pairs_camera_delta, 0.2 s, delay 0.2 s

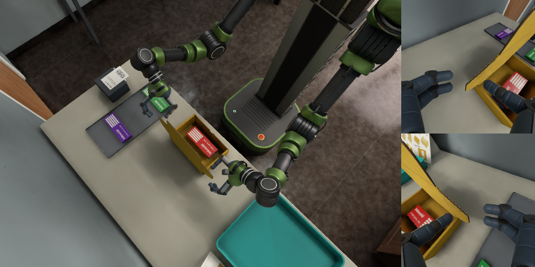R -174 -67 1032, -10 93 35, -99 -11 2, 50, tips 0 -34 131, 12 33 132, -12 33 132. L 40 163 956, -78 20 60, 1 -94 33, 50, tips 0 34 131, 12 -33 132, -12 -33 132. Base. Camera 1943, 2 -33 -94

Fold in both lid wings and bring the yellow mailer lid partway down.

R: position x=+21 y=+23 z=-6 rotation rx=+3.1 ry=+0.7 rz=+0.1 grip=-11 thumb thumb_x=+0 thumb_y=+7 thumb_z=-1 index index_x=+0 index_y=-7 index_z=-2 middle middle_x=+0 middle_y=-7 middle_z=-2 | L: position x=-18 y=-20 z=+8 rotation rx=+0.3 ry=+2.3 rz=-1.3 grip=-11 thumb thumb_x=+0 thumb_y=-7 thumb_z=-1 index index_x=+0 index_y=+4 index_z=-1 middle middle_x=+0 middle_y=+7 middle_z=-1 | base forward=+0 left=+0 turn_left=+0.0
